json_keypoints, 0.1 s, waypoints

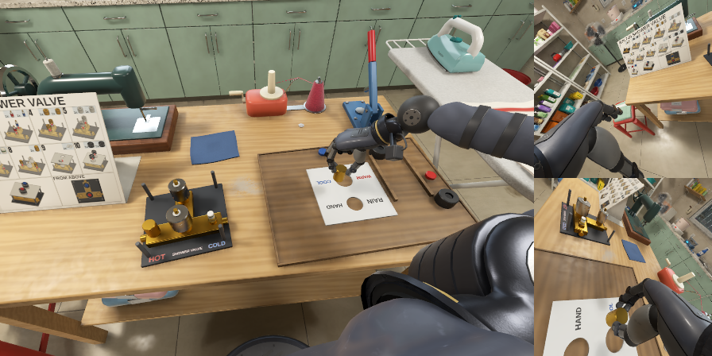R 398 -430 107, 0 0 -100, 84 54 -1, 22, tips 15 27 124, 24 63 125, 5 65 125, -10 43 56, -22 42 51. L 291 466 314, 0 0 -100, -98 -18 0, 96, tips 15 12 123, 21 -106 124, 4 -106 125, -13 -107 122, -28 -104 102. Base. Head -30 50. Camera 117 -39 593, 56 -32 -77, -50 -87 0
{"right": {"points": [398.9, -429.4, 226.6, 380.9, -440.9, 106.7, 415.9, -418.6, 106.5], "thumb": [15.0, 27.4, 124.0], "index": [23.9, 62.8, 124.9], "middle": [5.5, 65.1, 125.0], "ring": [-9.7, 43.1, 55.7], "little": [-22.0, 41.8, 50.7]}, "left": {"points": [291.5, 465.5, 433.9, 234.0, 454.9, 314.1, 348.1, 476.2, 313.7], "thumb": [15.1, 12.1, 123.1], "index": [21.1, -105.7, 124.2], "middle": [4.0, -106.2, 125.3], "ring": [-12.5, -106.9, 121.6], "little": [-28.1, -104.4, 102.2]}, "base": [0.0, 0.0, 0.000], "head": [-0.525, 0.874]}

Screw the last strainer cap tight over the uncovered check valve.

{"right": {"points": [401.7, -399.9, 224.8, 389.6, -407.1, 104.8, 413.0, -393.0, 104.7], "thumb": [16.3, 48.0, 117.9], "index": [22.2, 53.0, 121.9], "middle": [5.4, 54.5, 120.9], "ring": [-9.8, 43.3, 55.6], "little": [-21.3, 41.8, 51.6]}, "left": {"points": [290.7, 466.4, 433.3, 233.9, 456.2, 313.2, 348.1, 476.5, 313.4], "thumb": [15.0, 12.0, 123.1]}, "base": [0.1, 0.0, 0.000], "head": [-0.518, 0.874]}
